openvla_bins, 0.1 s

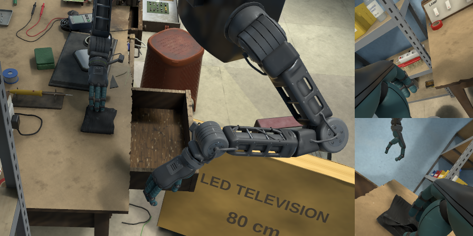R -264 -40 1585, -7 98 21, 14 22 -97, 28, tips 15 25 124, 21 68 125, 4 68 126, -13 69 122. L -40 203 1274, -13 70 70, 90 -21 38, 55, tips 15 -12 124, 21 -82 126, 4 -82 125, -13 -82 121. Base. Camera 1870, 13 -70 -70

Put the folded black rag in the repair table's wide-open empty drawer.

128 123 128 132 127 129 75 128 128 128 128 128 128 128 128 128 128 128 128 128 128 128 128 128 128 146 128 128 128 128 128 128 128 128 128 128 128 128 128 128 128
